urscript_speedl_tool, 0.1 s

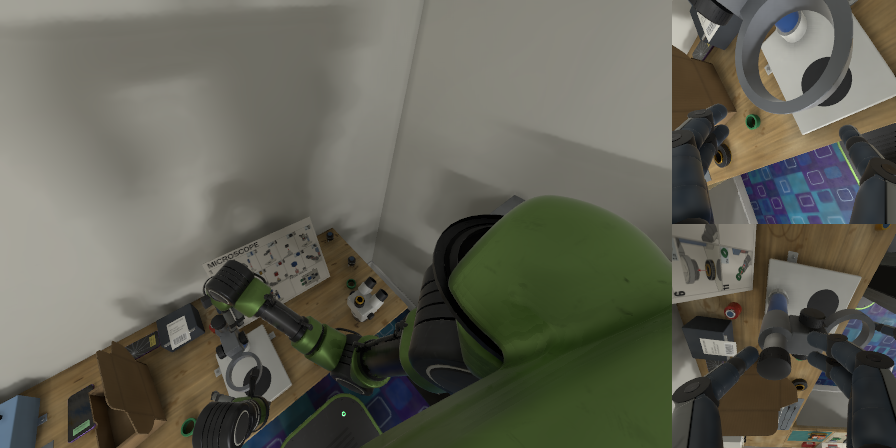R -311 677 261, -13 98 -16, 77 0 -63, 50, tips 0 -35 146, 12 32 146, -12 32 146. L -260 789 78, -51 82 26, 85 52 2, 115, tips 0 67 145, 12 -65 147, -12 -65 147. Base. Camera 1707, 0 73 68, 100 0 0

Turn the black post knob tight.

speedl(in_tool([-0.112, -0.006, 0.016, 0.00, 0.00, 0.00]), a=5) # right
rq_move(163) # right
set_thumb([0.000, -0.017, -0.002]) # right
set_index([0.000, 0.000, 0.000]) # right
set_middle([0.000, 0.000, 0.000]) # right
speedl(in_tool([0.003, 0.003, -0.002, 0.02, -0.01, 0.01]), a=5) # left
rq_move(22) # left
set_thumb([0.000, 0.000, 0.000]) # left
set_index([0.000, 0.000, 0.000]) # left
set_middle([0.000, 0.000, 0.000]) # left
set_base([-0.003, -0.006, 0.00])
